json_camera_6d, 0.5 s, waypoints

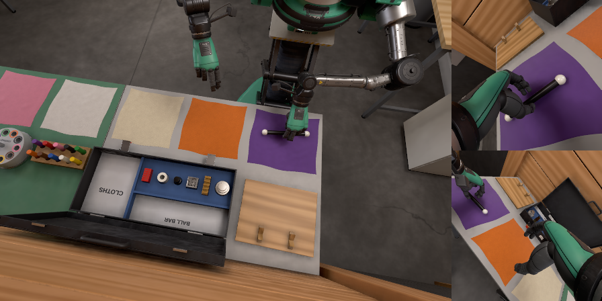R -47 -256 800, -1 35 94, 24 91 -34, 71, tips 15 3 124, 24 87 125, 6 91 125, -10 40 67, -22 39 60. L 251 -79 943, -1 35 94, 12 -93 35, 27, tips 15 -26 125, 23 -68 125, 6 -68 125, -10 -40 66, -21 -39 60. Base. Camera 1687, 1 -35 -94
{"right": {"position": [-0.047, -0.256, 0.800], "rotation": [0.972, -0.216, 0.094, 0.235, 0.912, -0.335], "gripper": 0.071, "thumb": [0.015, 0.003, 0.124], "index": [0.024, 0.087, 0.125], "middle": [0.006, 0.091, 0.125], "ring": [-0.010, 0.040, 0.067], "little": [-0.022, 0.039, 0.060]}, "left": {"position": [0.251, -0.079, 0.943], "rotation": [-0.993, -0.118, 0.028, 0.120, -0.930, 0.348], "gripper": 0.027, "thumb": [0.015, -0.026, 0.125], "index": [0.023, -0.068, 0.125], "middle": [0.006, -0.068, 0.125], "ring": [-0.010, -0.040, 0.066], "little": [-0.021, -0.039, 0.060]}, "base": [0.000, 0.000, 0.000]}

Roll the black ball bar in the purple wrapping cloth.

{"right": {"position": [0.023, -0.227, 0.850], "rotation": [0.967, -0.235, 0.099, 0.255, 0.907, -0.334], "gripper": 0.042, "thumb": [0.015, 0.017, 0.124], "index": [0.024, 0.073, 0.125], "middle": [0.006, 0.075, 0.125], "ring": [-0.010, 0.040, 0.067], "little": [-0.021, 0.039, 0.060]}, "left": {"position": [0.261, -0.088, 0.927], "rotation": [-0.992, -0.119, 0.030, 0.122, -0.927, 0.355], "gripper": 0.029, "thumb": [0.015, -0.025, 0.125], "index": [0.023, -0.068, 0.125], "middle": [0.006, -0.068, 0.125], "ring": [-0.010, -0.040, 0.066], "little": [-0.021, -0.039, 0.060]}, "base": [0.001, -0.001, 0.000]}
